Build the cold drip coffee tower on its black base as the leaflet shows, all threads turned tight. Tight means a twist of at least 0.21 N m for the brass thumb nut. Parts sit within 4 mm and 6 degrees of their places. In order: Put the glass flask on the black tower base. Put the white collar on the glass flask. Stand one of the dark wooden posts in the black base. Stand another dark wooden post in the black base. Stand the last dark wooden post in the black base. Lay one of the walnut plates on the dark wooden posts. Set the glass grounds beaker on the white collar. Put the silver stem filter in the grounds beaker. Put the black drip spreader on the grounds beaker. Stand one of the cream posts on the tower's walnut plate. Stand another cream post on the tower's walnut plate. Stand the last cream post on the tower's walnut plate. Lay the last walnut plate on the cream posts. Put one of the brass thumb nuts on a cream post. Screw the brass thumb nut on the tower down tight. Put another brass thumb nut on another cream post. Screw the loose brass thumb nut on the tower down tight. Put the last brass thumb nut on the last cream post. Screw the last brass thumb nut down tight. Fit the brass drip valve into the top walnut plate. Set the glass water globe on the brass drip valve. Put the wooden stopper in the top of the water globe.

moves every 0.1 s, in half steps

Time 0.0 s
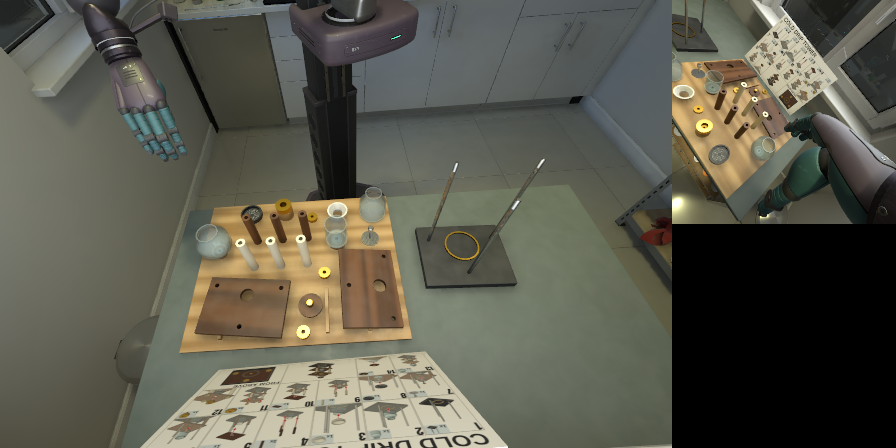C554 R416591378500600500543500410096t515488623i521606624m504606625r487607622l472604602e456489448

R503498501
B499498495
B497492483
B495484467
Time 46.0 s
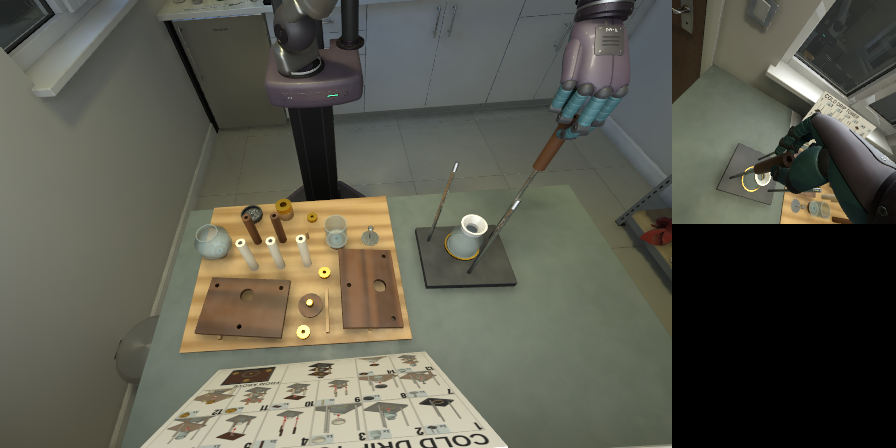C554 R588577350501600502486502401012t516531625i521558625m504558625r490540566l479539560e520525433

hold
Rt498504500i499500501m500501501
R496506501t498506499i499499500
R494506503t498508499i499498500m499501501
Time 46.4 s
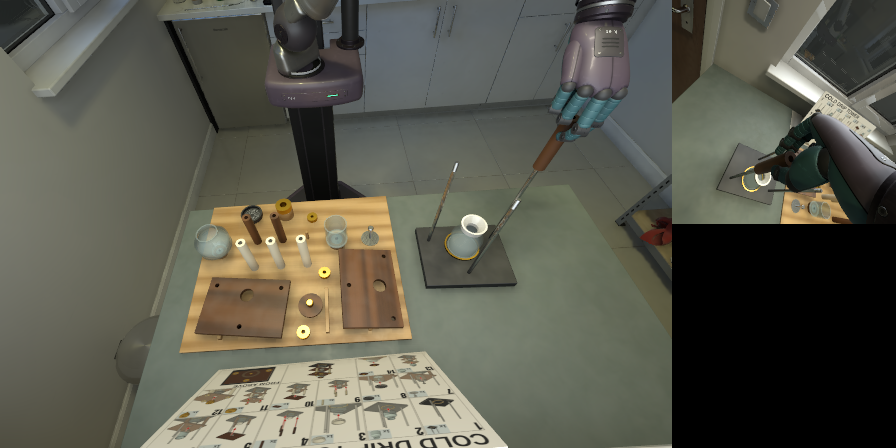C554 R588578350500600502486502401013t515531625i521559626m504560626r490540566l479539560e520526433

Rt499509498i500497499m499498499
Rt499510498i500496499m500496499
Rt500510497m501493497
hold
hold
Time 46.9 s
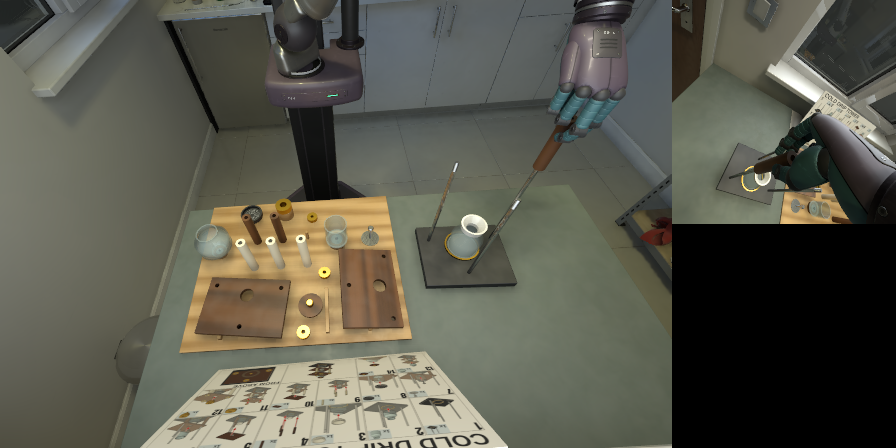C554 R588578350500600502486502401012t514533625i521559626m503561626r490540566l479539560e520525433

Rt499500499i501499499m501496498
Rm501494497
Rm501493497
Rt500505498
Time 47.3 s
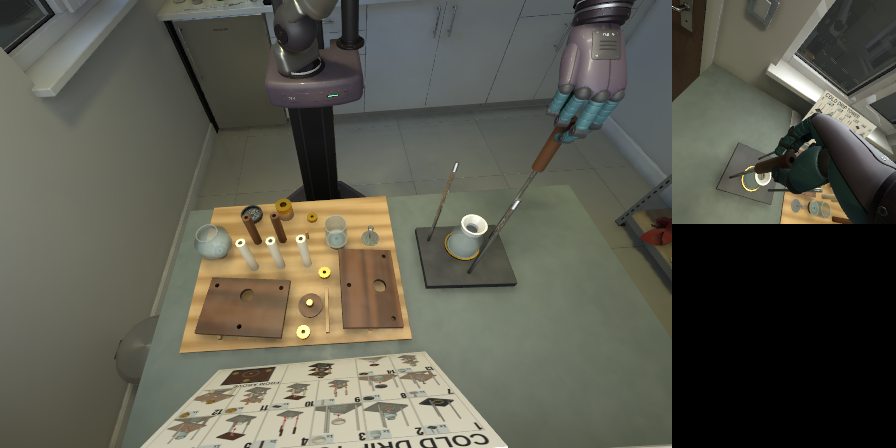C554 R588578350500600503486503401014t514529625i522558625m504559625r490540566l479539560e520525433

R497498503t501508498m500494498
Rt501512498i499500500
hold
hold
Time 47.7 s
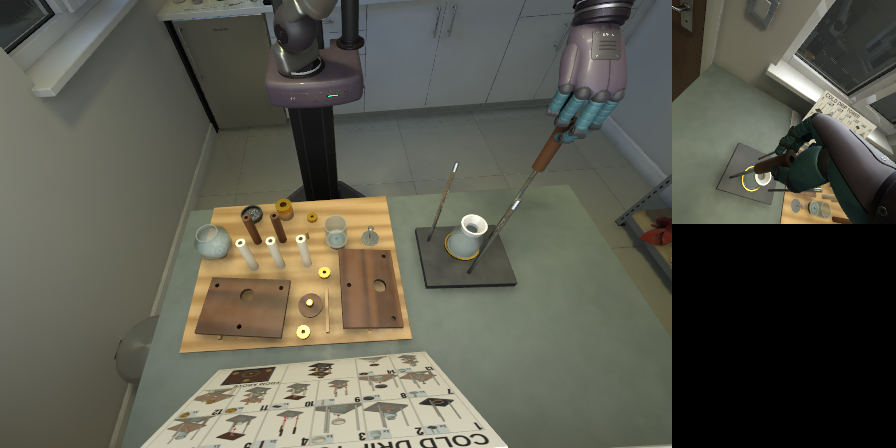C554 R588578350500600502486503401012t515532625i521559625m504559626r490540566l479539560e520525434

Rt499502499m500498499
R499498501t498502499i500497500m500497498
Rt498503499m500496498
R497498500t499505499i501496500m501494498
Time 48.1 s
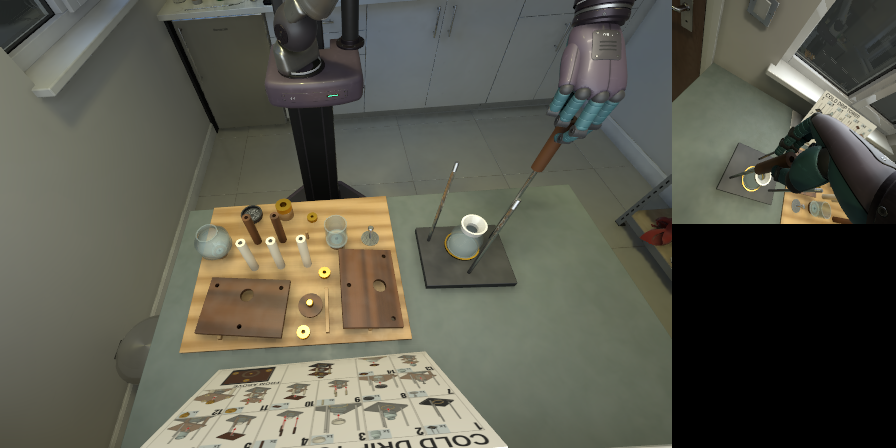C554 R588578350500600503486503401013t514530625i521558626m504560626r490540566l479539560e520525433

Rt500508498m501493497
R496500501t500510498i500498499
R497502503
R497504503
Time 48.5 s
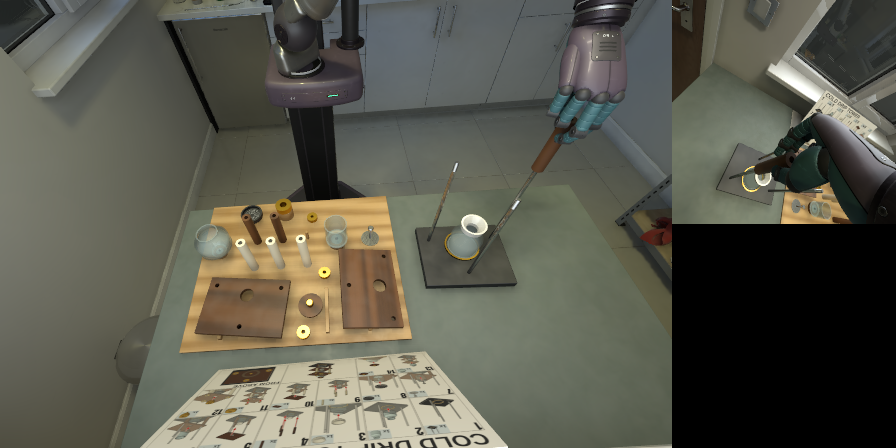C554 R588579350500600503486503401012t514531625i522557626m504559626r490540566l479539560e520526433

hold
R497502503
hold
hold
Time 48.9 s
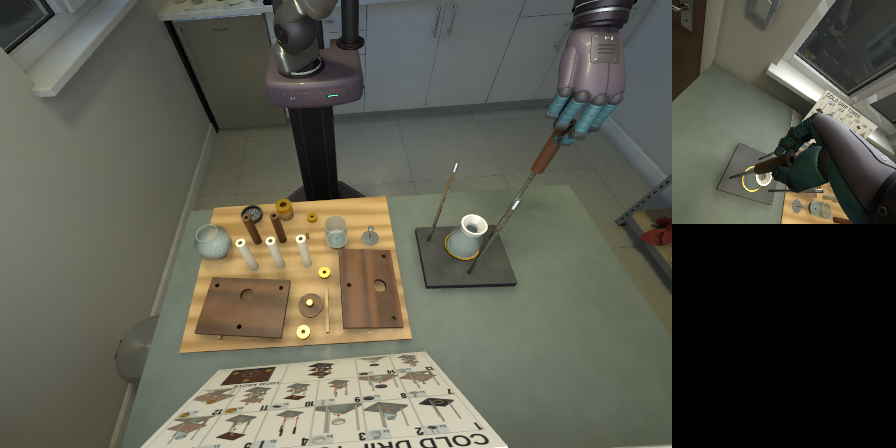C554 R588579350500600503486503401012t514531625i522558626m504559626r490540566l479539560e520526433

hold
hold
hold
hold
R496496504
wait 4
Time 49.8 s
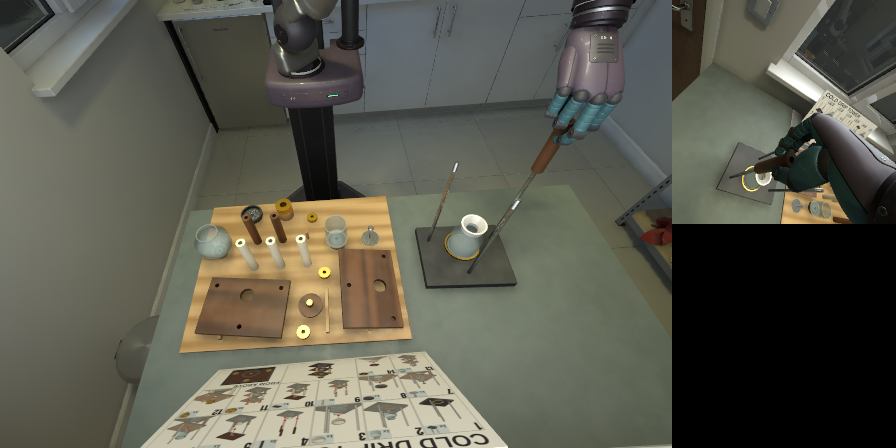C554 R588579350500600503486503401012t514531625i522558626m504559626r490540566l479539560e520525434

R497518503499500496500e492496497
R494538503497500489500e482488499
R492560503496500479500
R492568503494500469500
